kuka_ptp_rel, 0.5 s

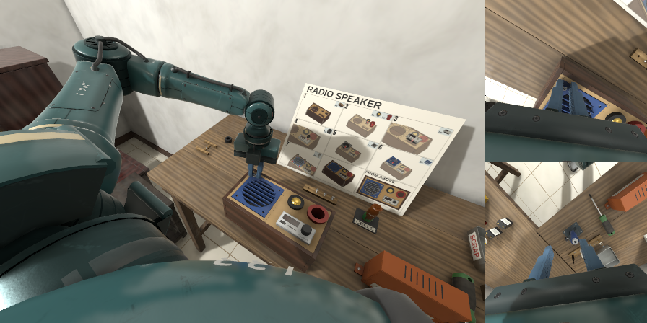R joints 118 90 -98 114 -81 108 -133, 335 -435 1064, 1 0 -100, 36 93 1, 49. L joints 102 56 -113 116 90 -75 -101, 404 239 914, 0 0 -100, 34 -94 0, 13. Torso joints 393. Base. Head 37 45. Camera 94 49 1323, 56 43 -71, 61 -80 0

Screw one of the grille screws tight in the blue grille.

R: PTP_REL {A1 0.28, A2 -0.21, A3 0.27, A4 -0.33, A5 0.27, A6 0.50, A7 -0.04}
L: PTP_REL {A1 1.70, A2 0.78, A3 -1.32, A4 1.15, A5 0.33, A6 0.03, A7 64.24}
SET_torso({t1 -3.6})
